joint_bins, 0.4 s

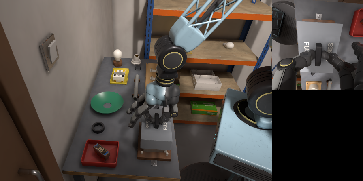R joints -6 3 23 143 -3 33 8, 384 171 136, 3 0 -100, 92 40 3, 9, tips 0 -15 175, 30 95 176, 0 17 178, -30 108 170. Torso joints 485. Camera 244 669 676, 33 -71 -62, -89 -45 3

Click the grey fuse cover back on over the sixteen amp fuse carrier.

126 135 127 131 121 119 136 0 128 128 128 128 128 128 128 128 128 128 128 128 128
